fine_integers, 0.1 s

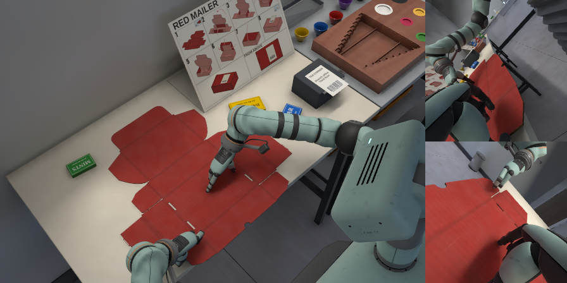R 524 -52 11, 1 1 -100, 3 100 1, 60, tips 12 -10 103, 12 87 104, 5 37 61. L 426 150 9, 5 -17 -98, -12 98 -18, 26, tips 14 -12 91, 13 -65 91, 5 -37 62. Base. Camera 34 432 1116, 44 -41 -80, -69 -72 -1
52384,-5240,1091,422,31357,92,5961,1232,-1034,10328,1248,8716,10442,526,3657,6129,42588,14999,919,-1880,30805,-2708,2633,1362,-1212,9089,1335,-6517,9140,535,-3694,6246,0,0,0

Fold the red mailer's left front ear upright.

52415,-5362,147,440,31410,15,4461,1232,-34,10527,1248,7916,10642,526,3657,5829,42611,14715,1763,-1874,30820,-2726,2501,1280,-1321,9111,1326,-6588,9151,531,-3650,6252,-1,-9,1
